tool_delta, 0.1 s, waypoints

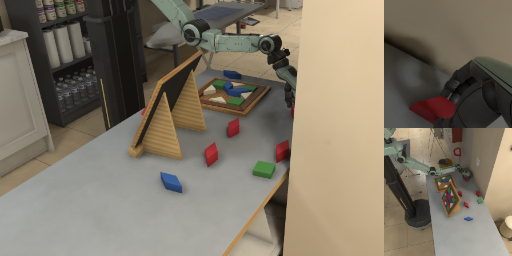R 371 713 1407, 0 100 0, 69 0 -72, 38, tips 20 26 149, 31 82 150, 8 83 150, -14 48 80. Base. Camera 755, -3 49 87, 100 5 0

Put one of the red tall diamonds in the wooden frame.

R500495487500499500484t501513497i500495499m500496499r500500494 B500500500
